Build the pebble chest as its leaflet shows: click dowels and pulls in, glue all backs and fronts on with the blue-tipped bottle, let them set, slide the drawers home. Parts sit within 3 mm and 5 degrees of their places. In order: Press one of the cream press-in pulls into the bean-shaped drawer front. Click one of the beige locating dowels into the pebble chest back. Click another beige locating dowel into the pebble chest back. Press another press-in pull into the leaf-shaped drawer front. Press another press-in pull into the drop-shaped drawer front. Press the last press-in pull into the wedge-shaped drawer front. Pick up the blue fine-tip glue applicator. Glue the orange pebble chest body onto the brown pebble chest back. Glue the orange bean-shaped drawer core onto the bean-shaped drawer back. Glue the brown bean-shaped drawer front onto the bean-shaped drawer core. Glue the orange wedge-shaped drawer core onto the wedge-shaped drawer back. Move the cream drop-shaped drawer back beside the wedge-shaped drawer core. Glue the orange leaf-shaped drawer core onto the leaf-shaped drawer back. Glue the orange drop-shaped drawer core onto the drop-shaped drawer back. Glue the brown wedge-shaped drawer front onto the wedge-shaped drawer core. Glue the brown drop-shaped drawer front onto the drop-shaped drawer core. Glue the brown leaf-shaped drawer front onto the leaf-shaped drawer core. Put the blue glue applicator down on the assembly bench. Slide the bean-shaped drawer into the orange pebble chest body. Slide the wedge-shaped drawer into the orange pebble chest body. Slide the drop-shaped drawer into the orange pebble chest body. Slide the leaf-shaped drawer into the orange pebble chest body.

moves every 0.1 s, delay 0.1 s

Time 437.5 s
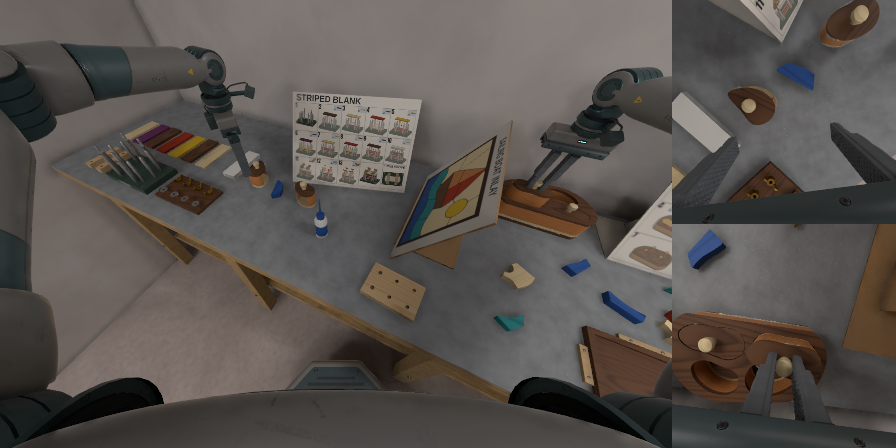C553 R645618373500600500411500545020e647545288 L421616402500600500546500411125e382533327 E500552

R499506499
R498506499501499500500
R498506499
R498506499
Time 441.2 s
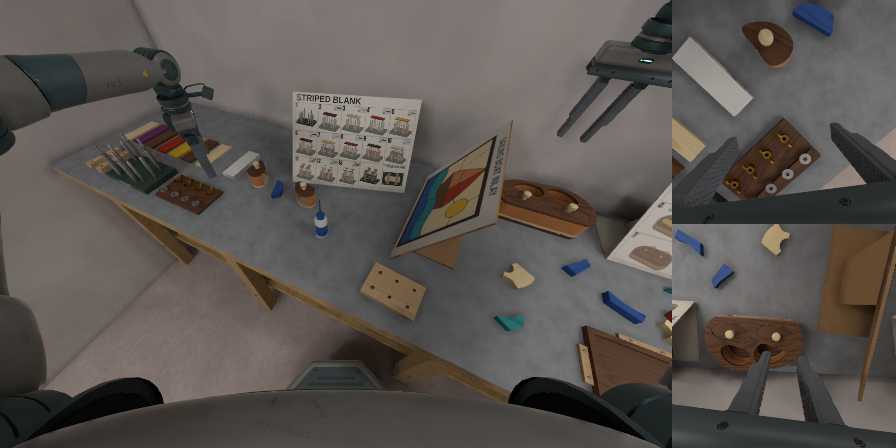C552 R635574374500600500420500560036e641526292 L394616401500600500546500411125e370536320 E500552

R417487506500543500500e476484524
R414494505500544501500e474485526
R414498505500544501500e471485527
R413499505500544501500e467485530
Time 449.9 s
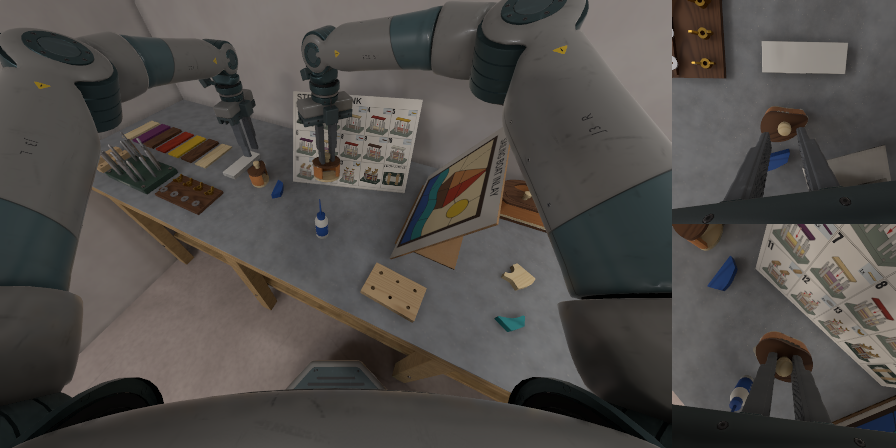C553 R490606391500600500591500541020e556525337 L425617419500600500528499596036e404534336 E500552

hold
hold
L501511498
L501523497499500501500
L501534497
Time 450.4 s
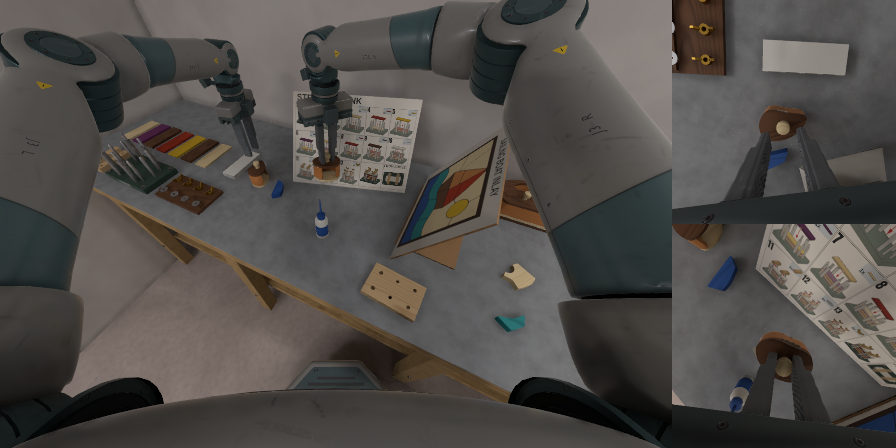C553 R490606391500600500591500541020e556525337 L426618419500600501526499596036e404535336 E500552

L501537498e507532506
L501533499
L501526498
L500516498
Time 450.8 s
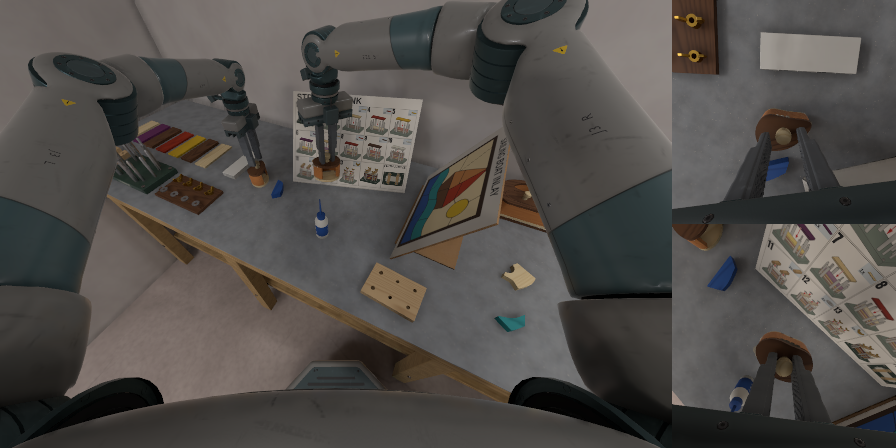C553 R490606391499600500591500541020e556525337 L426628419500600499526501596036e405541337 E500552

hold
hold
hold
L501499498500500500464
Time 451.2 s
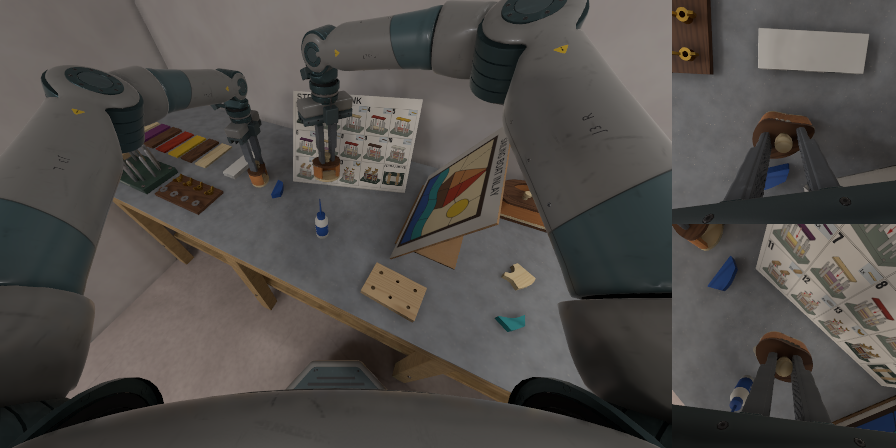C553 R490606391500600500591500541020e556524337 L426632419500600500526500596036e405544338 E500552

hold
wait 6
L501498497
hold
hold
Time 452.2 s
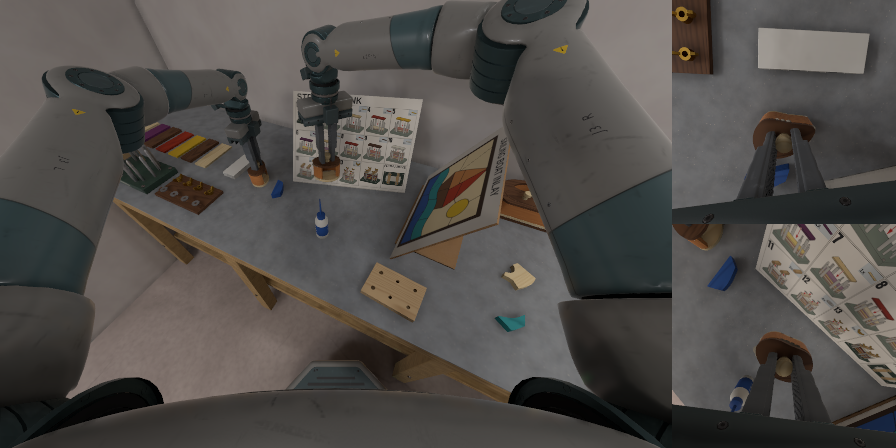C553 R490606391500600500591500541020e556525337 L426632418500600499526501596020e405544338 E500552

L501498498
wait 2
L501495498
L501491498
L501491498
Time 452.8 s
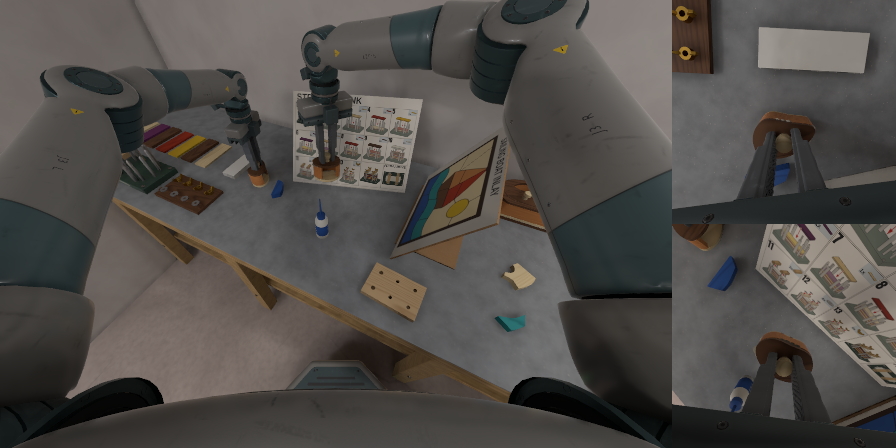C553 R490606391500600500591500541020e556525337 L426632418500600499526501596020e405544338 E500552

L501493498
hold
hold
hold
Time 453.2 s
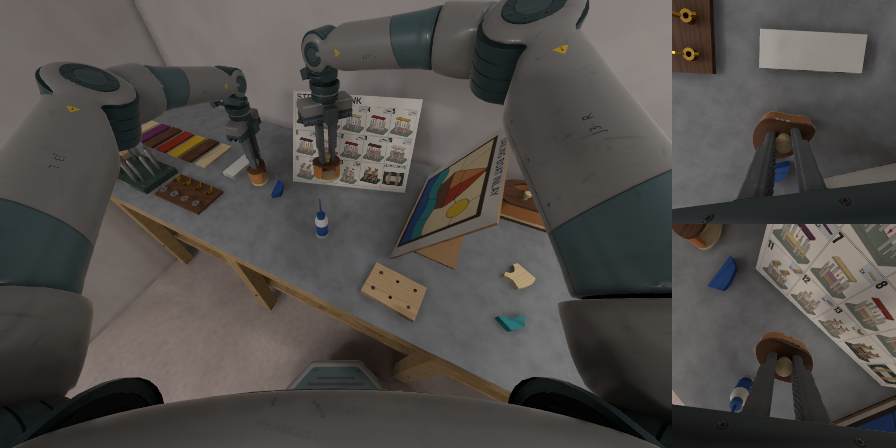C553 R490606391500600500591500541020e556525337 L426630418500600499526501596020e404543337 E500552

R508490501 L501487498
R516481504 L504476497501502500500
R528465508 L514462491501510500500
R537454511 L528456483500521500500
R544446513 L543458475500532500500
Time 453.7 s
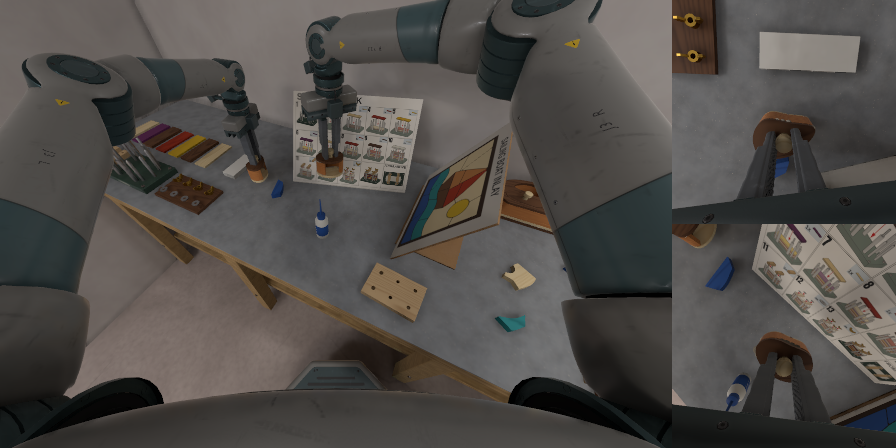C553 R494601392500600500591500541020e559522336 L427625418500600500529500596020e404539336 E500552

R546444514 L552464470499540500500
R542450512 L557470468499544500500
R536457511e506485495 L556474468499544500500
R526468507 L551477471500540500500
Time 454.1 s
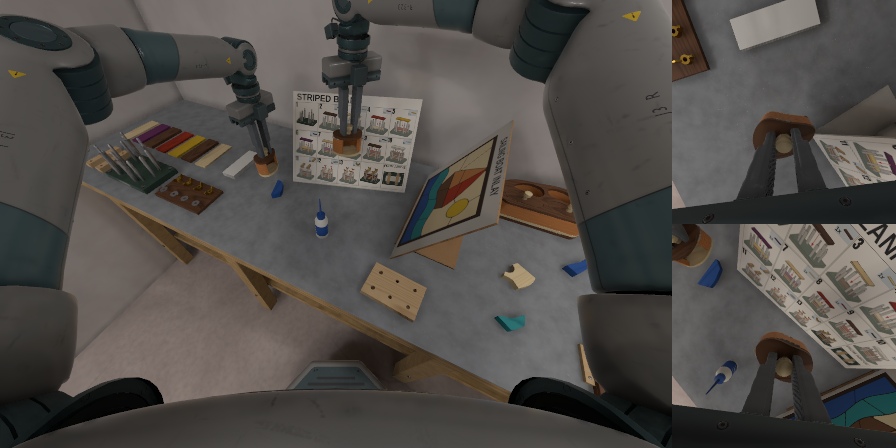C553 R509583398499600500591501541020e566514333 L443612409500600500568500574020e403528334 E500552

R518476505 L543481475500534499500
R511486502 L532485481500525499500
L522489486499517499500
L513494492499510500500
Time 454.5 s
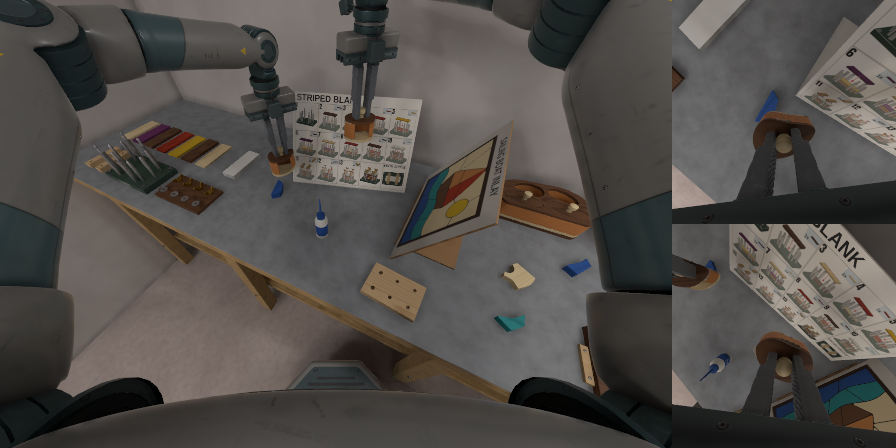C553 R514576400499600500591501541020e567512332 L455607402500600501588500547020e404525334 E500552

hold
hold
hold
hold
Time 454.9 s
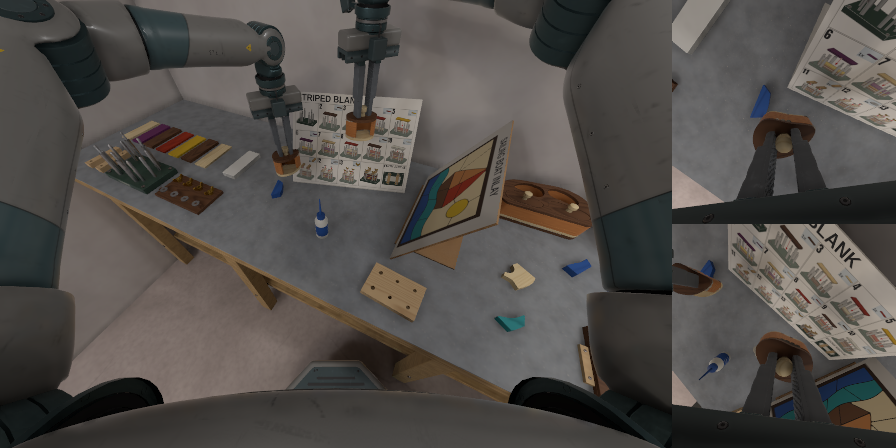C553 R515576400499600500591501541020e568512332 L458606400500600500592500539020e406524334 E500552

hold
hold
R500499498 L499499499
R499499498
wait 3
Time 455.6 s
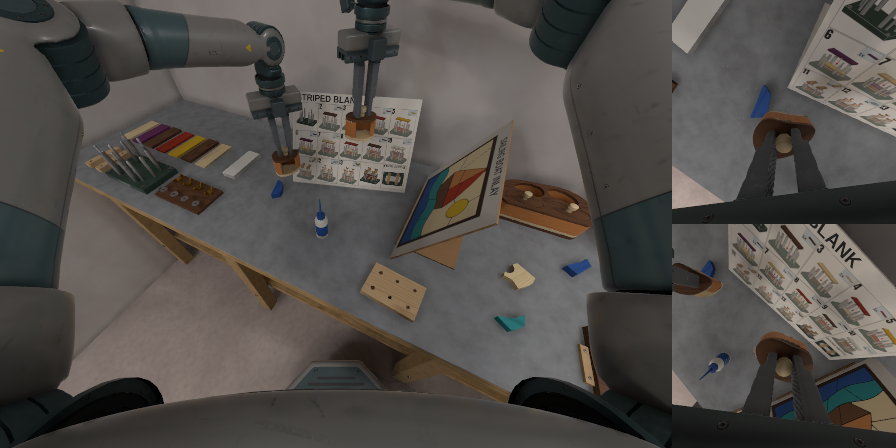C553 R514576400499600500591501541020e567512332 L458606400500600500592500539020e405524334 E500552

hold
B499497500
B495488500
B489476500
B482463500
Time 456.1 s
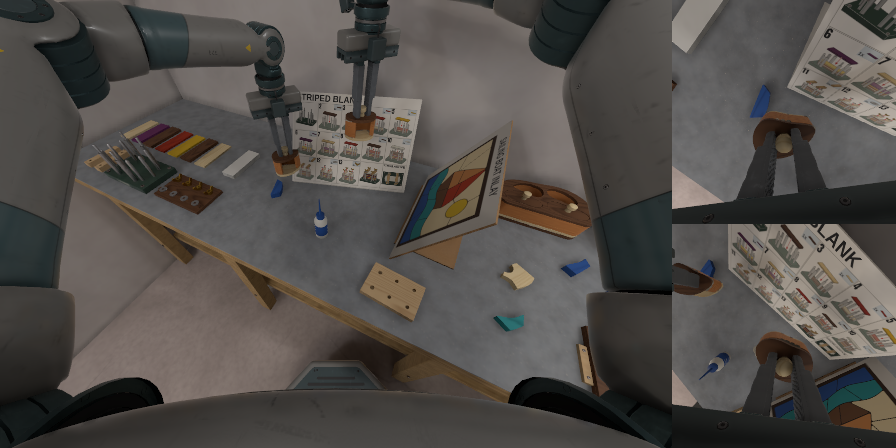C553 R514576399500600500591500541020e569512331 L458606400500600499592500539020e407524333 E500552

L506496496501500501500 B477453499
B474446499
L502498498 B473442499
B473441499
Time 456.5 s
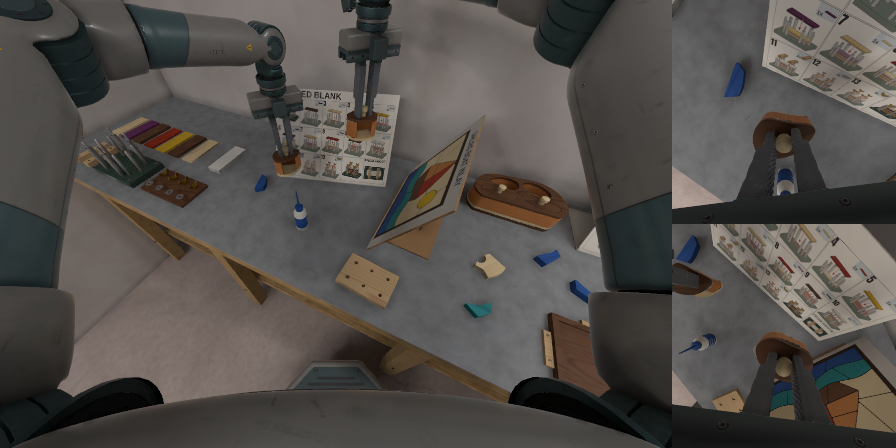C553 R515576399499600500591501541020e569511331 L459606400500600500592500539020e406524334 E500552

B474444500
B477451500
B481460499
B486471499
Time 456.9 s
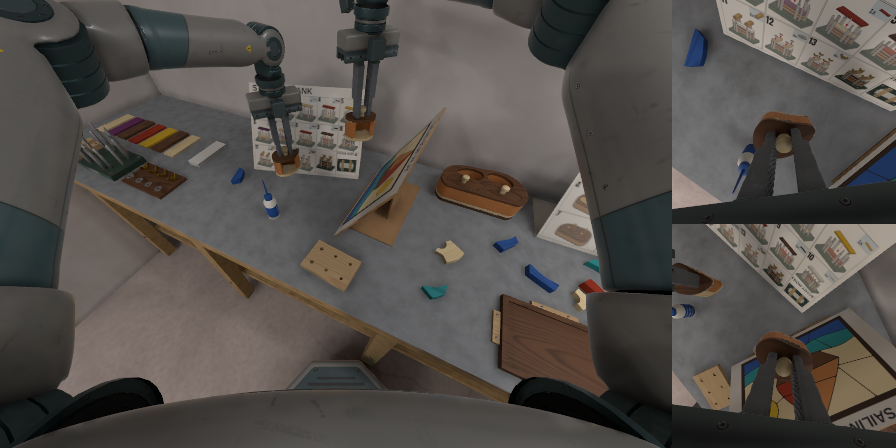C553 R514576400499600500591501541020e568512331 L458606400499600500592500539020e406524334 E500552

B492484499
R496499500500499499500 L496500500500500499500
hold
hold
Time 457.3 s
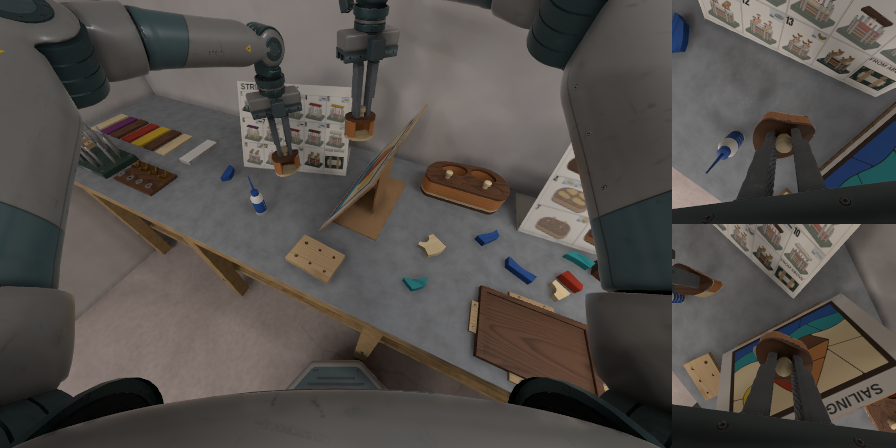C552 R513576400499600500591501541020e565512333 L457606401499600500592501539020e404524335 E500552

hold
hold
L503497497
hold
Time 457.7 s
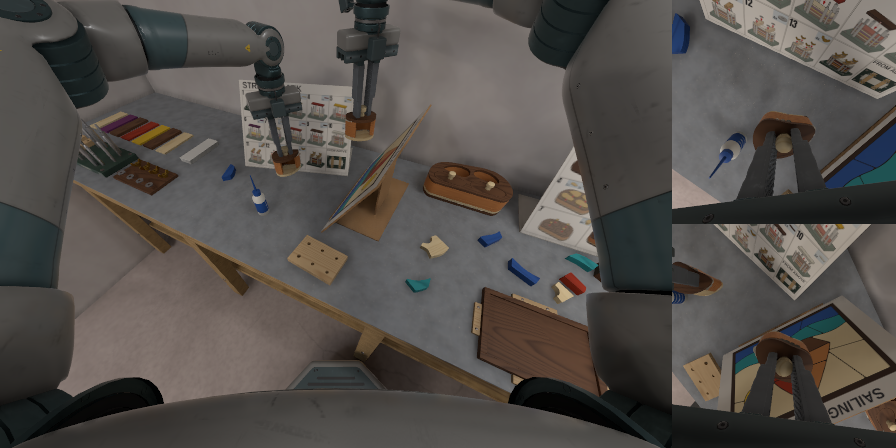C553 R514576399500600500591500542020e567512332 L458606400500600500592500539020e405524334 E500552

hold
hold
hold
hold
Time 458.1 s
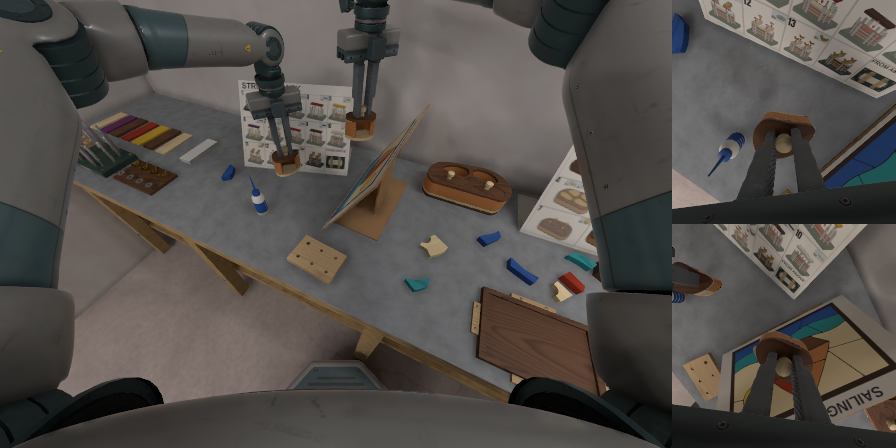C553 R514576400500600500591500542020e567512332 L458606400500600500592500539020e405524334 E500552

hold
hold
hold
R501487498 L504489496500504500500
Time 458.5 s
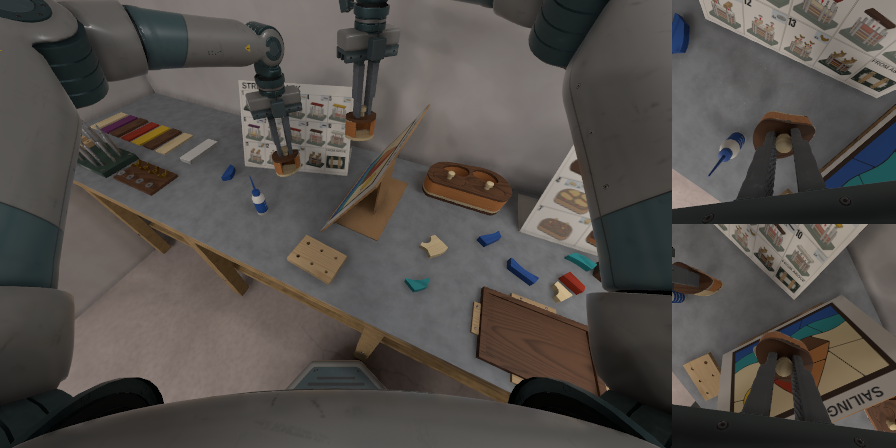C553 R514576400500600500591500542020e567512332 L458606400500600500592500539020e405524334 E500552

R503474498500498500500 L508477492500509500500
R514456498500492500500 L515459486500517500500
R529448498500483500500 L519444481500523500500
R550451498500472500500 L524433477500528500500
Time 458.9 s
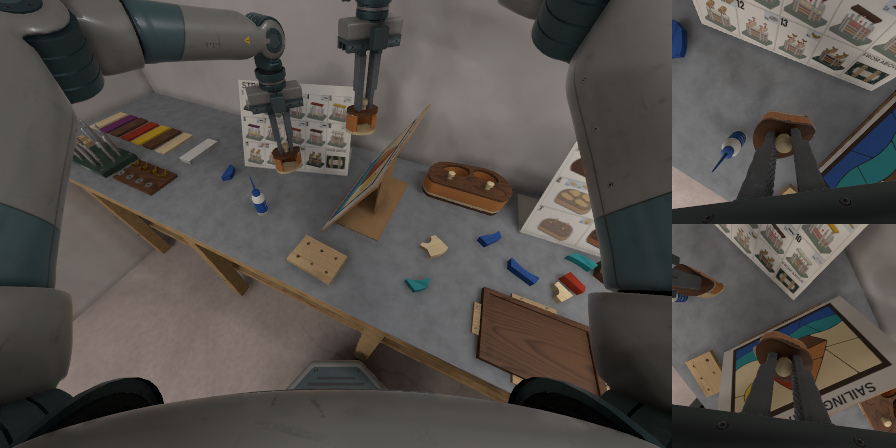C553 R516568399500600500589500545020e568508330 L461599398500600500596500529020e406519332 E500552

R568463499500462500500 L527427476500530500500
R580478500500455500500 L528426475500532500500
R586489500500452500500 L528425476499532500500
R588495500500450500500 L527427476499532500500
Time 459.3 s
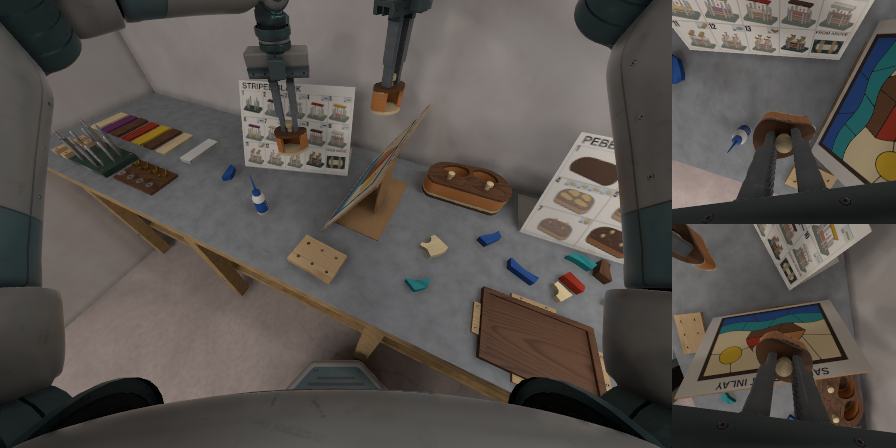C553 R533557400500600500569500572020e577506327 L467579392500600501600500501020e408511330 E500552

R587498499500450499500e546510489 L525429477500530500500e525470491
R587498499500450499500e541510489 L522438478500526500500
R586499499500450499500e536511490 L518447481500522500500
R586502499500450499500e533513491 L513460485500517500500
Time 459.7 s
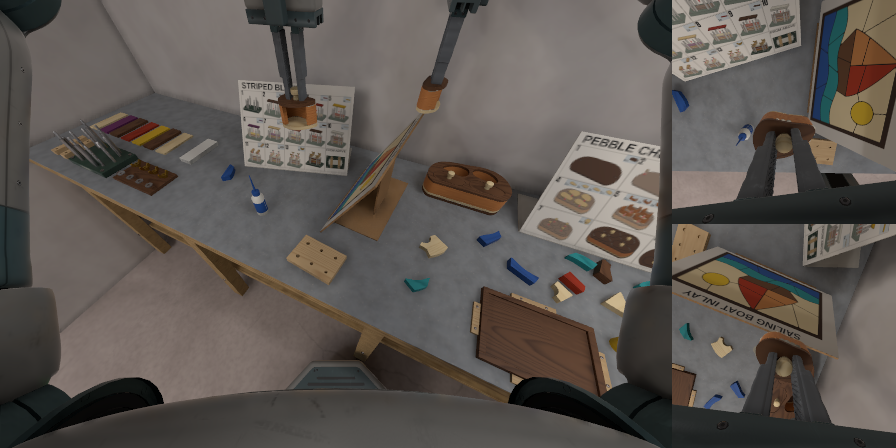C553 R560556400499600500521500598020e593508323 L475557385500600500595500468020e413501326 E500552

R585508500500450499500 L509472490500512500500
R581521500500452499500 L504484495
R575534500500456499500 L501492497
R565549499500461499500 L500497498500501500500
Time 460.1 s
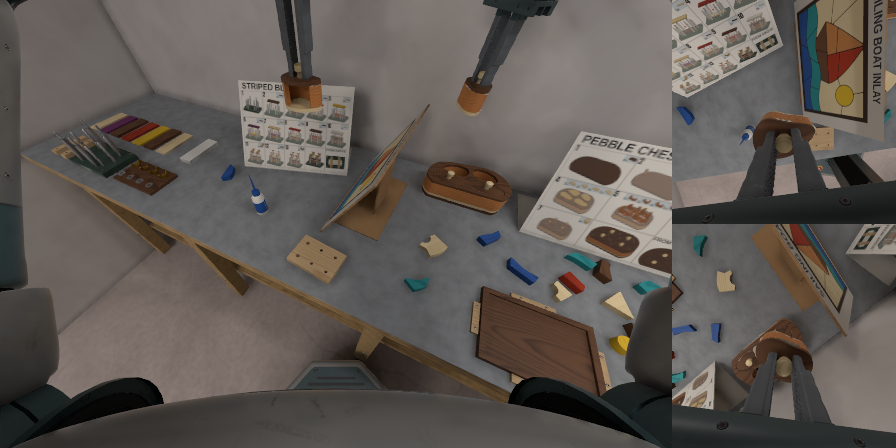C553 R588558400499600500468500595020e605513319 L479546382500600500588500453020e417497325 E500552

R557559499500466499500
R549567499501470499500 L499499498
R543571499501474500500
R539573499501476500500
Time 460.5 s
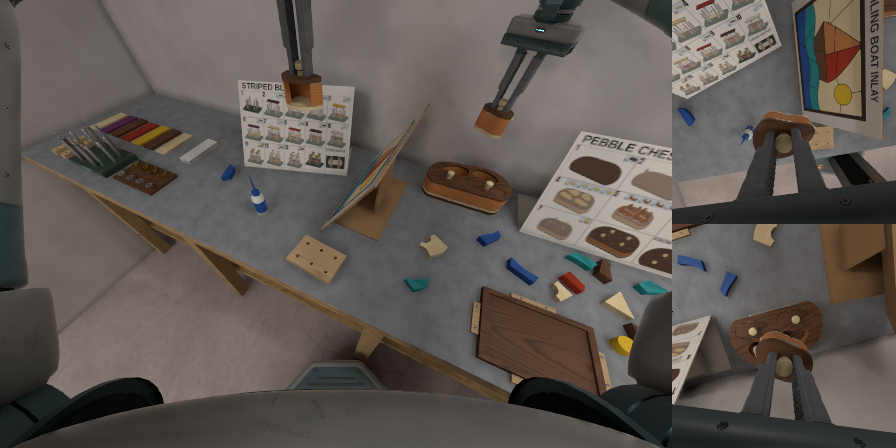C553 R607575400500600500433500574020e616523316 L479546381500600500588500452020e417496325 E500552

R537571499500478500500
R533564498500481500500
R528554498500484500500
R520540498501488499500e503520502
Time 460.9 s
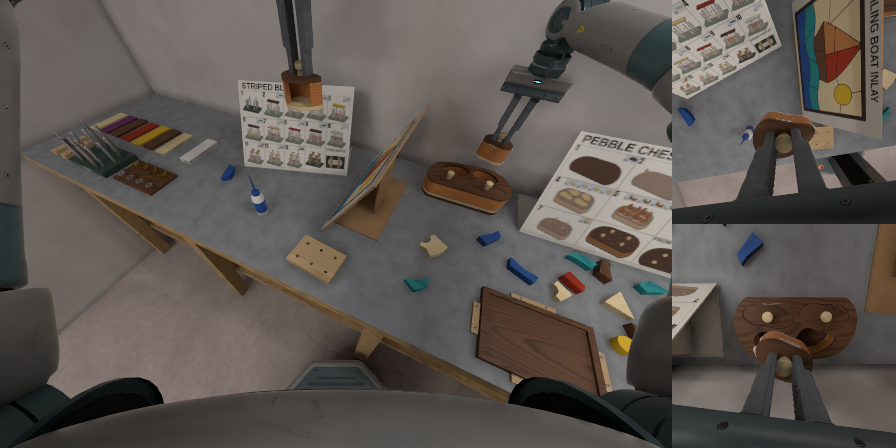C553 R620599400500600500417500555020e623536314 L479546381500600500588500452020e417496325 E500552

R514527498501491499500
R507514498
hold
hold
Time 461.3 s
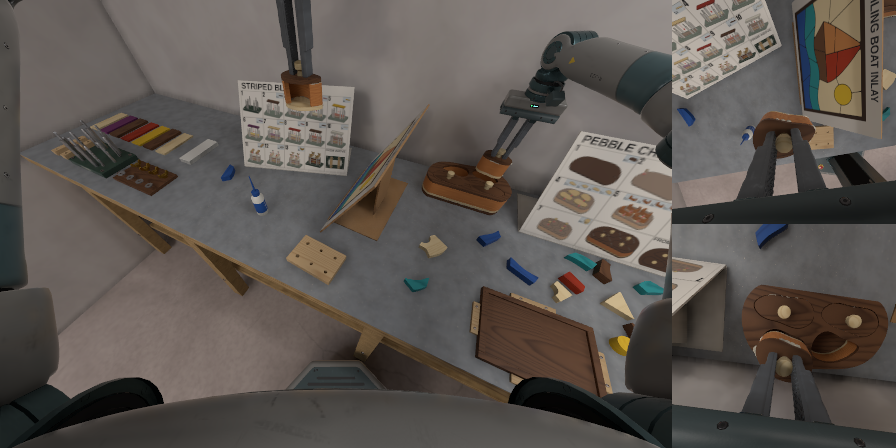C553 R626610400500600500411500545020e625541314 L479546381500600500588500452020e417496325 E500552

R499499499
hold
hold
hold
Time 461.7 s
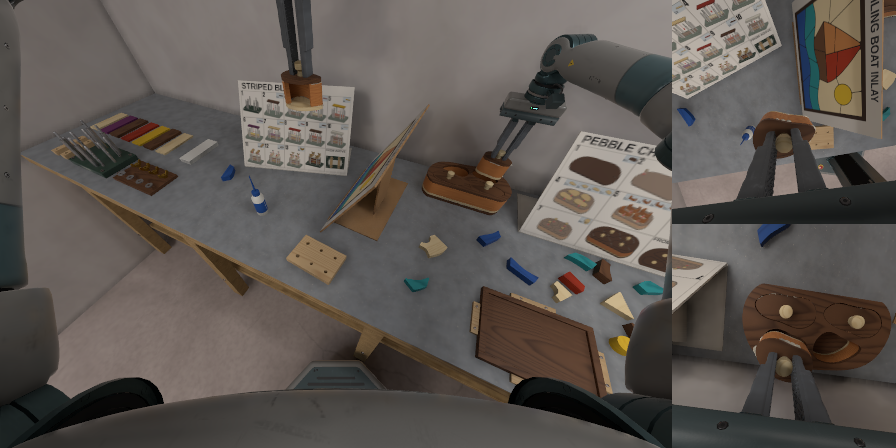C553 R626611400500600500411500545020e625541314 L479546381500600500588500452020e417497325 E500552

hold
R497497498 L497499498
hold
hold
hold
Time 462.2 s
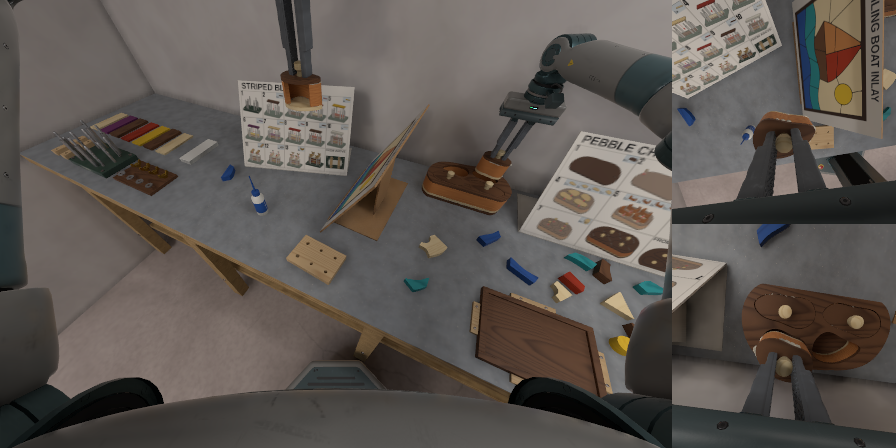C553 R626611400500600500411500545020e625541314 L479546381500600500588500452020e417497325 E500552

hold
R499503499
R499508499
R498510498
R498508498
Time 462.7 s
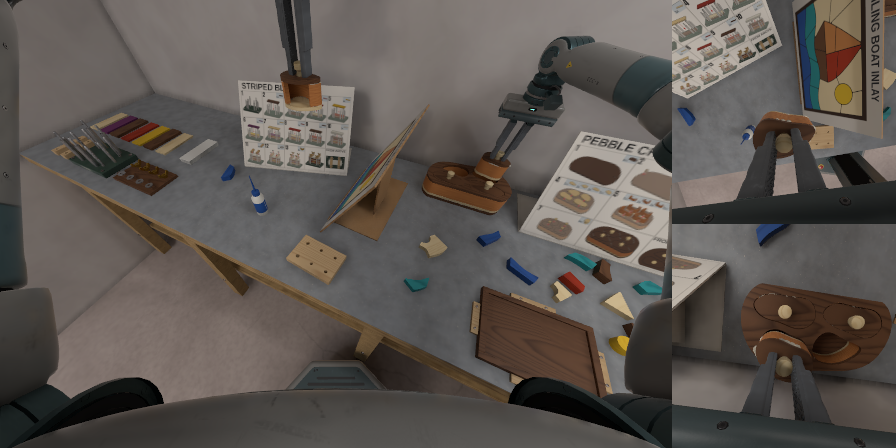C553 R626612400500600500411500545020e625542314 L479546381500600500588500452020e416497325 E500552

R499506498
R499505498
hold
hold
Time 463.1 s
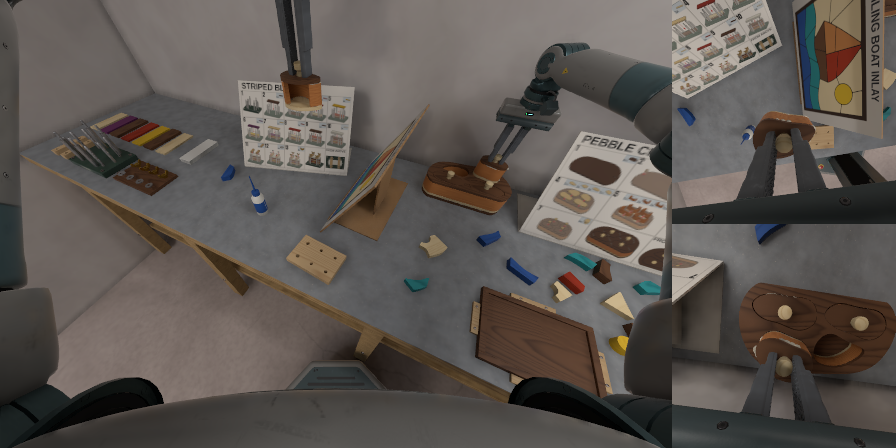C553 R626615400500600500411500545020e625543314 L479546381500600500588500452020e416497325 E500552

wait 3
R499500499
R499501499
R499502499
R499502498
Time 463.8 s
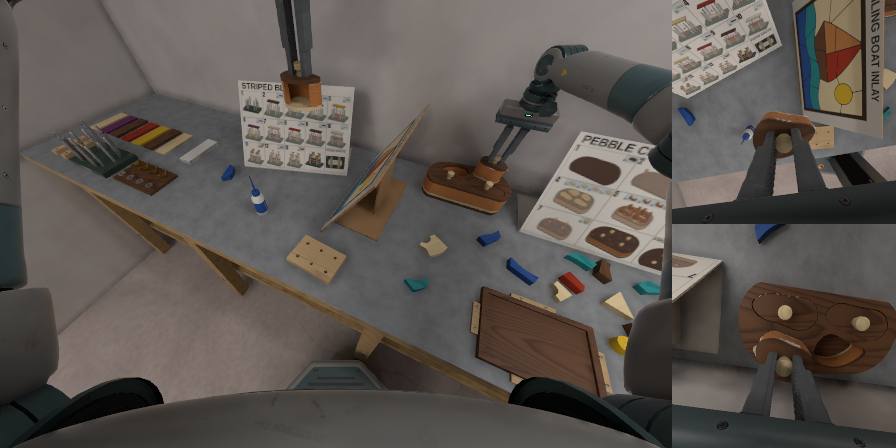C553 R626616400500600500411500545020e625544314 L479546381500600500588500452020e416497325 E500552

R499502498
R499503498
R498504498
R498505499
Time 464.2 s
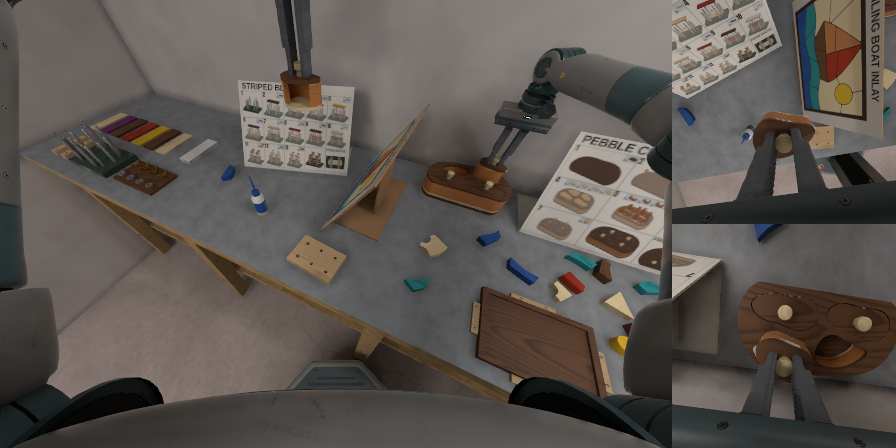C553 R626617400500600500411500545020e625544314 L479546381500600500588500452020e416497325 E500552

R498506499
R498506499
R499506498
R499506498
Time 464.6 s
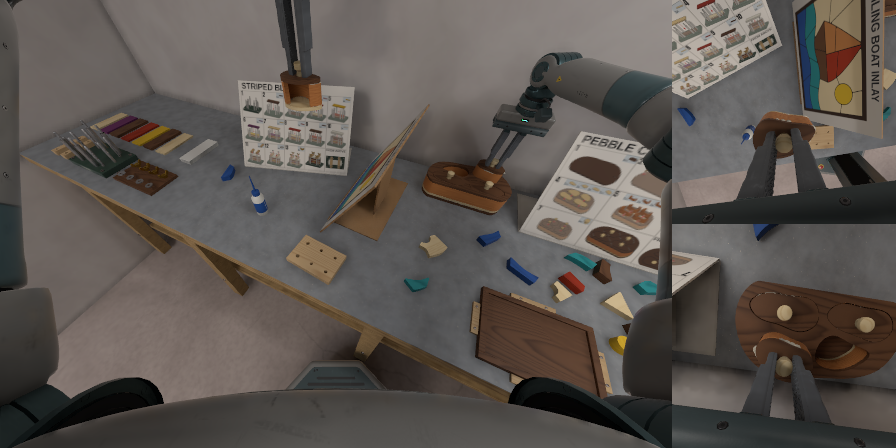C553 R625619400500600500411500545020e625545314 L479546381500600500588500452020e416497325 E500552

R499506498
R498506498
R498506499
R498506498
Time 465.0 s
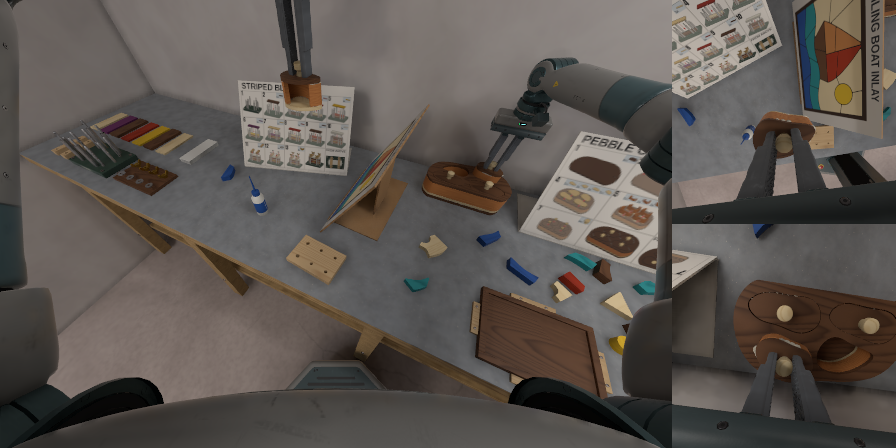C553 R625622400500600500411500545020e625547314 L479546381500600500588500452020e416497325 E500552

R499506498
R499506498
R499506498
R498506498
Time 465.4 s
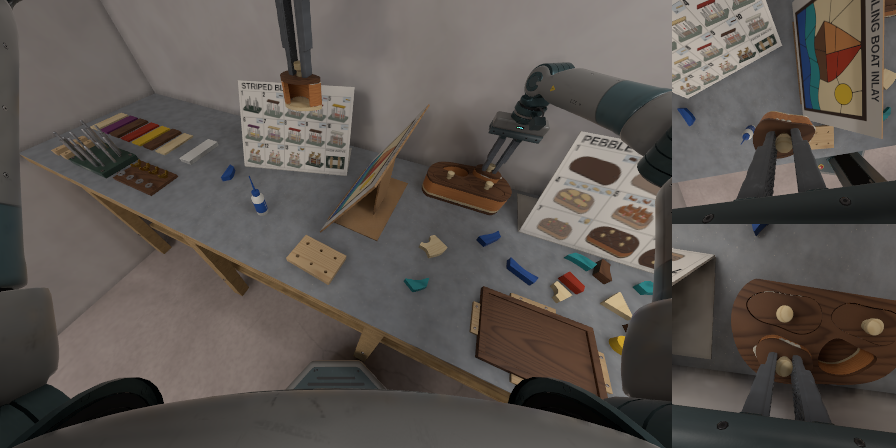C553 R625624400500600500411500545020e625548314 L479546381500600500588500452020e416497325 E500552

R498506499
R498505499
R498504498
R498504498
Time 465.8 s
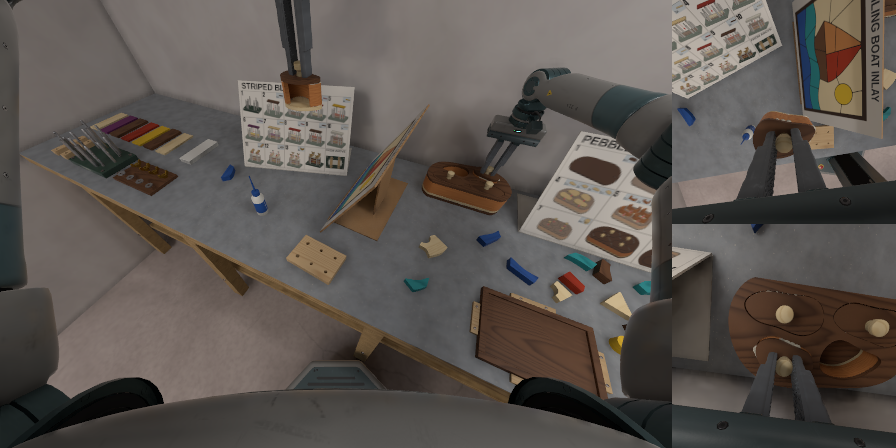C553 R625627400500600500411500545020e625549314 L479546381500600500588500452020e416497325 E500552

R498504498
R499505498
R498505498
R498504498
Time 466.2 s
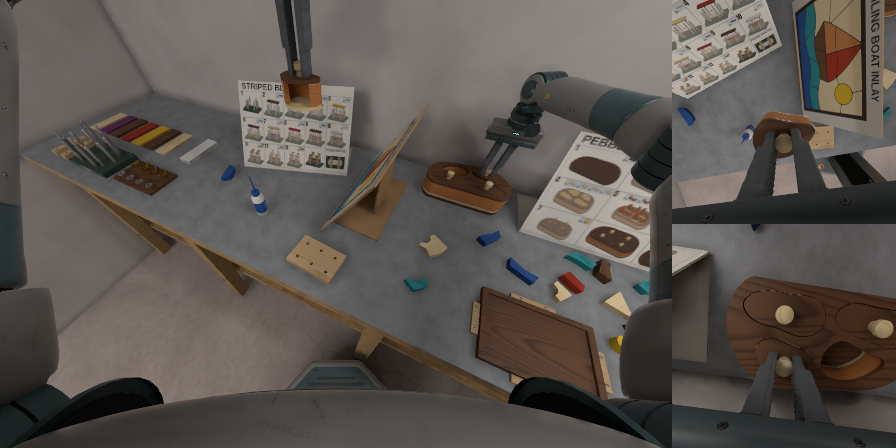C553 R625628400500600501411500545020e625550314 L479546381500600500588500452020e416497325 E500552

hold
hold
hold
R498500498500500500512
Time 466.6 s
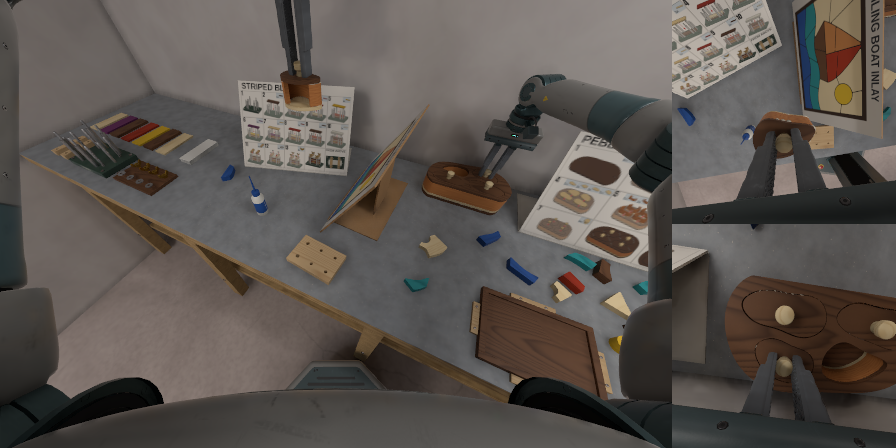C553 R625630400500600501411500545020e625551314 L479546381500600500588500452020e416497325 E500552

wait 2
L499499499
R499494499
R499482499
R498466494
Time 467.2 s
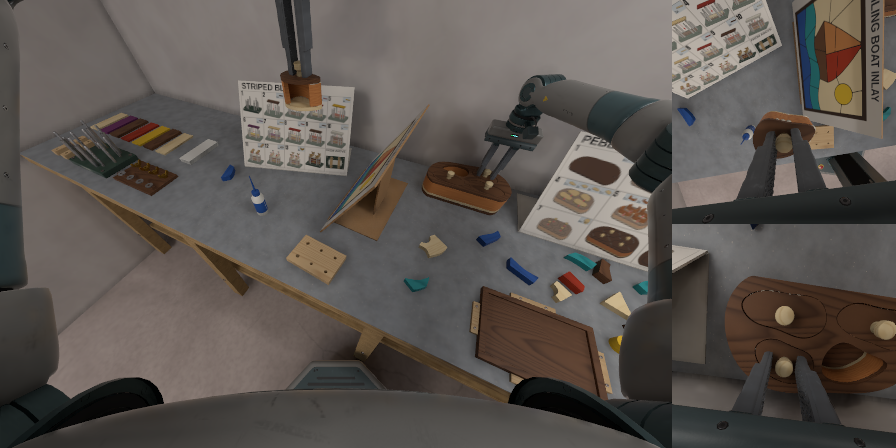C553 R625630400500600501411500545032e625551315 L479546382500600500588500452020e417497325 E500552

R496449485
R494440472
R491438460e527468468
R490443454e528471465
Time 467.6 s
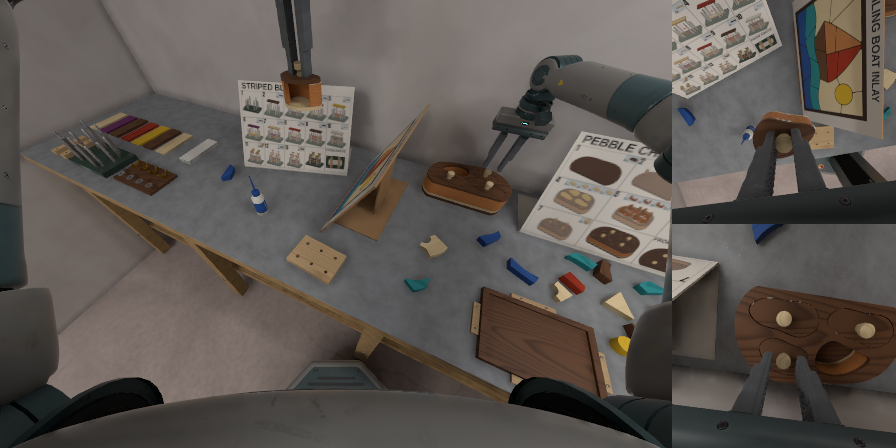C553 R625617397500600501411500545032e629544310 L479546381500600500588500452020e417497324 E500552

R489451455
R491461462
R493472472
R495481481
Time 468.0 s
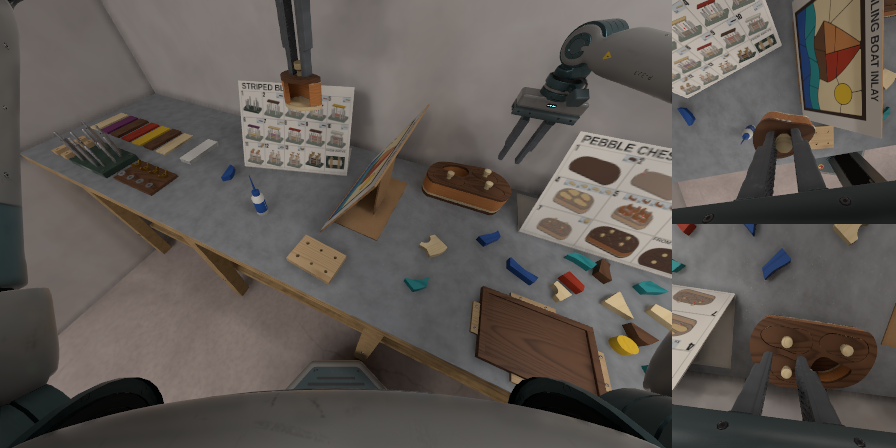C552 R621600383501600502411500545032e639535298 L479546382500600500588500452020e417497325 E500552

hold
hold
hold
hold
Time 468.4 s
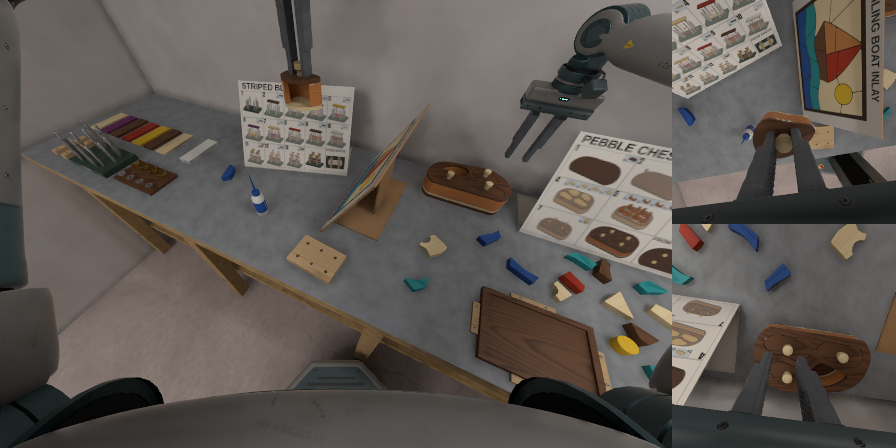C553 R620596380500600501411500545032e640534296 L479546382500600500588500452020e417497325 E500552

B500499499
B499495492
B496487478
B493478461
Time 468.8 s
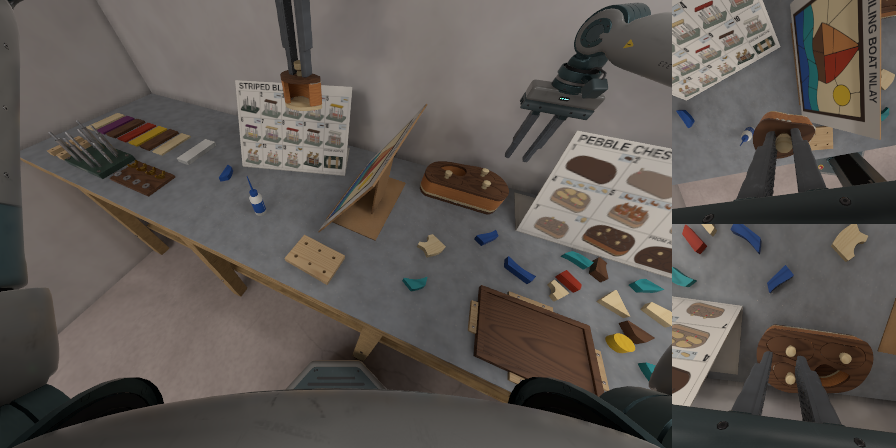C553 R621596380501600500411500545032e640534297 L479546382501600500588499452020e417497324 E500552

B490469447
B488463436
B487459429
B486458426
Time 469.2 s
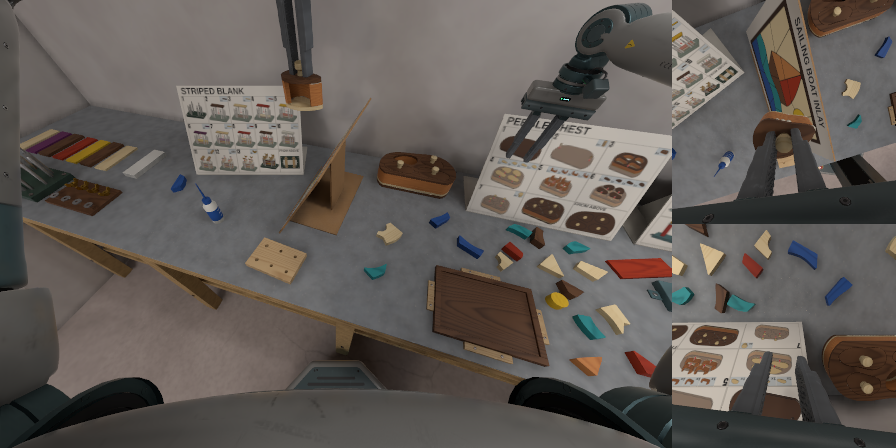C553 R621597379500600500411500545032e640534295 L479546381500600500588500452020e416496324 E500552

B486459427
B487462433
B490467442
B492474455
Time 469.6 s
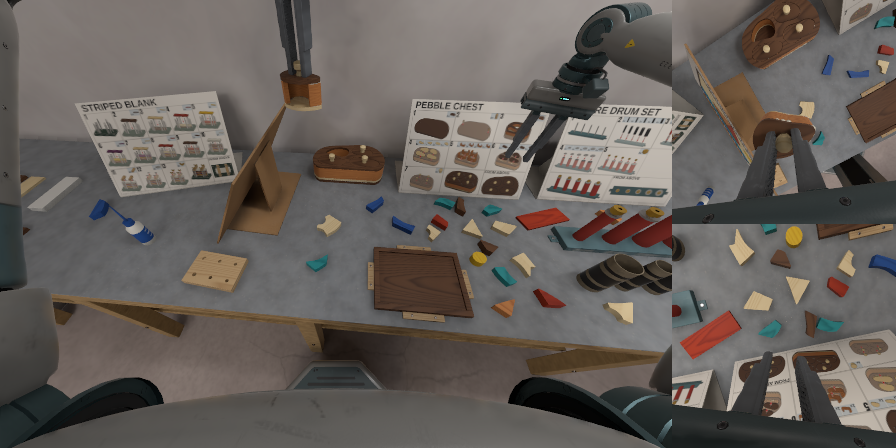C553 R620597379500600501411500545032e635534299 L478546381500600500588500452020e411497324 E500552

B495483470
B498492485
B501494488
B503488479
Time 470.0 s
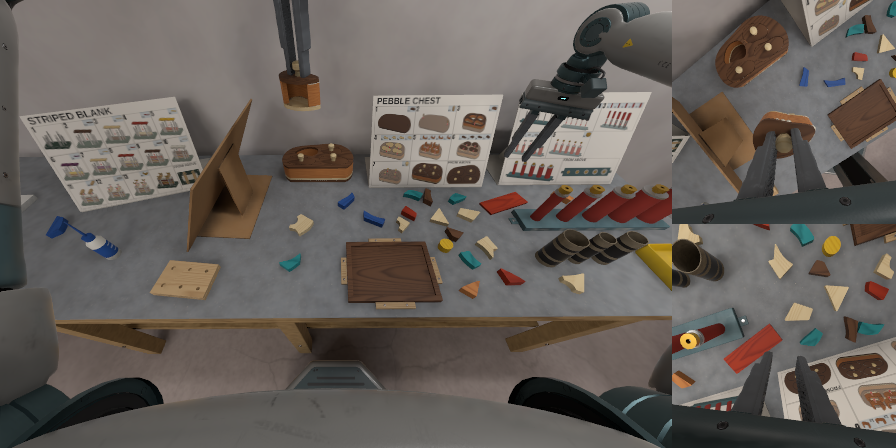C552 R619596380500600501411499545032e638534297 L477546382500600500588500452020e414497325 E500552

B504478463
B506469448
B506462436
B507457429
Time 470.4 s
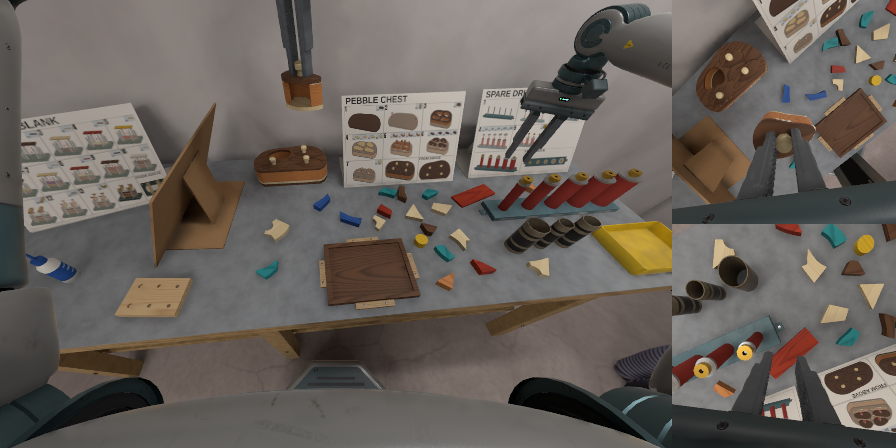C553 R621596380501600500411501545032e638534299 L479546382501600500588499452020e414497322 E500552

B507456427
B507457428
B506461432
B505466440
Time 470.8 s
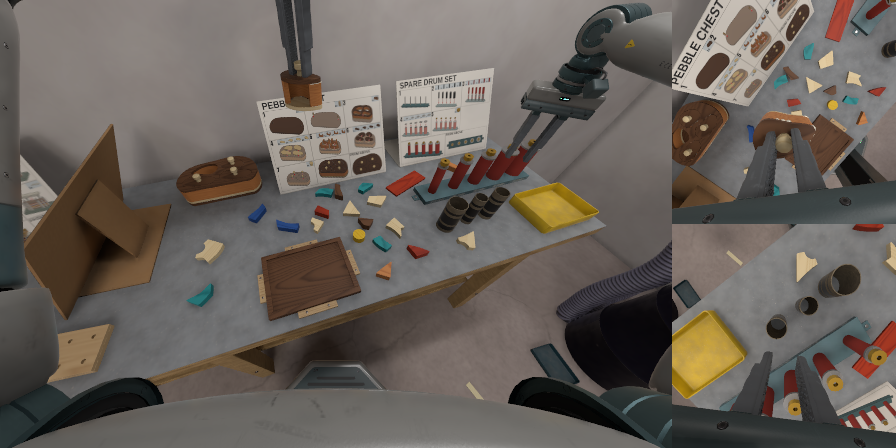C553 R620597379500600500411500545032e635534298 L478546381500600500588500452020e411496322 E500552

B504473452
B503481467
B502491484
hold
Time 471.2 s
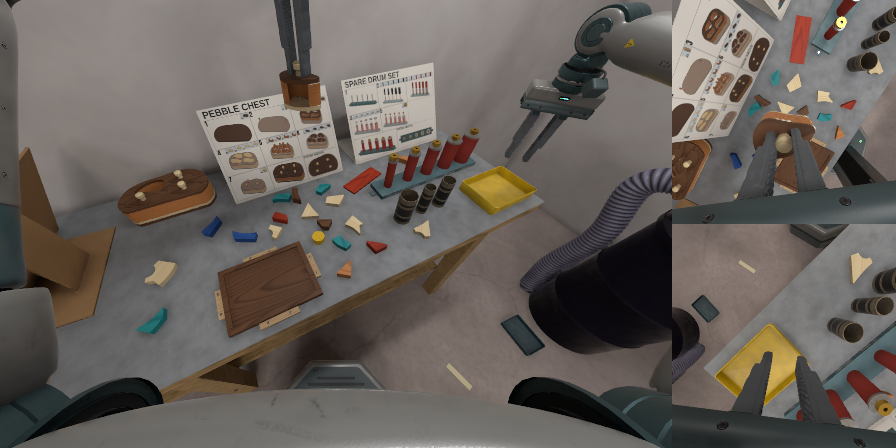C553 R619597380499600501411499545032e637534296 L478546381499600500588500452020e413497324 E500552

hold
hold
hold
hold
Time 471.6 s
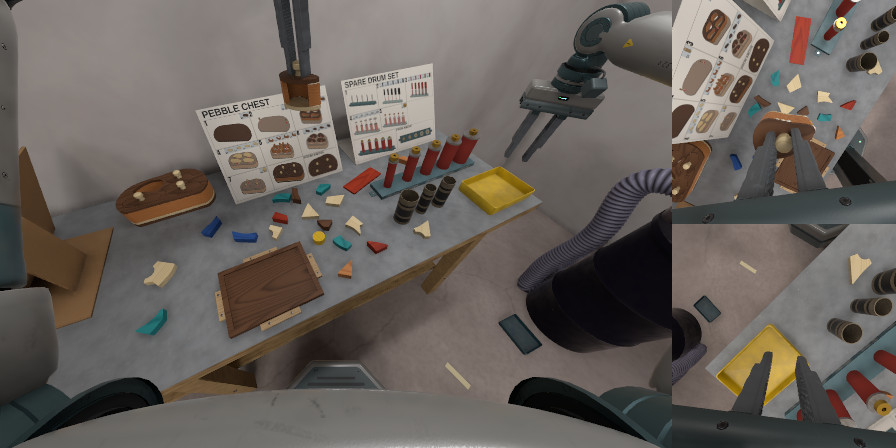C553 R620596380501600501411500545032e641534296 L478546382501600500588499452020e417497325 E500552

hold
hold
hold
hold
